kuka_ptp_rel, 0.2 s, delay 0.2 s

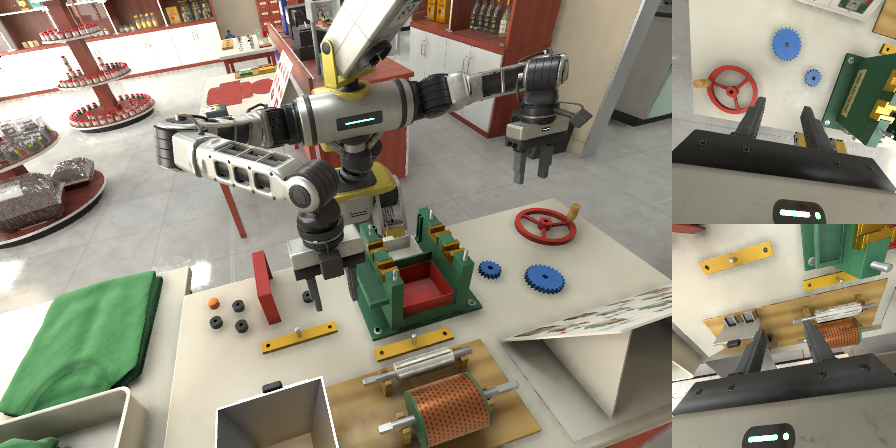R joints 113 34 -108 86 -78 80 -133, 529 -166 212, 16 1 -99, -5 100 0, 52. L joints 129 83 -108 129 -82 95 47, 344 327 233, 20 1 -98, 4 -100 0, 50. Torso joints 382. Base. Camera 885 -193 661, -77 10 -63, 21 97 -11

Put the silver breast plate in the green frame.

R: PTP_REL {A1 -1.64, A2 3.13, A3 -1.38, A4 -2.77, A5 -2.35, A6 -4.26, A7 -4.83}
